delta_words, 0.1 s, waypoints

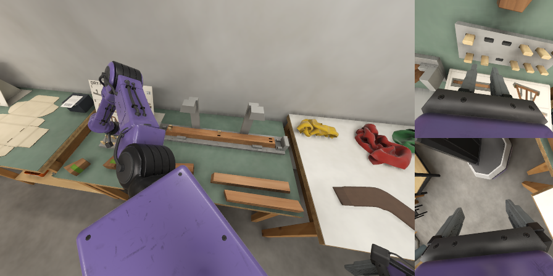R 378 505 -113, -32 93 -20, 48 34 81, 94. L -485 670 504, 5 94 35, -99 0 15, 32. Base. Head 52 54. Camera 750, 0 81 59, 100 0 0

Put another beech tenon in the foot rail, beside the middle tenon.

R right 0 tipaway 0 L down 1 tipaway 0 B500500500 E498500
